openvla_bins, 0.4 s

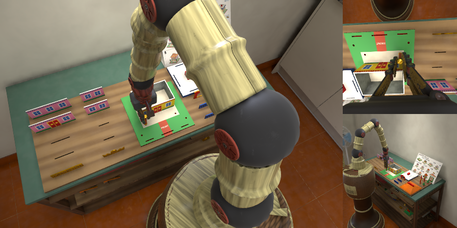R -112 11 988, -6 47 88, -91 35 -24, 13. Base. Camera 984, 6 -47 -88

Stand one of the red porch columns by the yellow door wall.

127 131 133 128 128 128 23 128 128 128
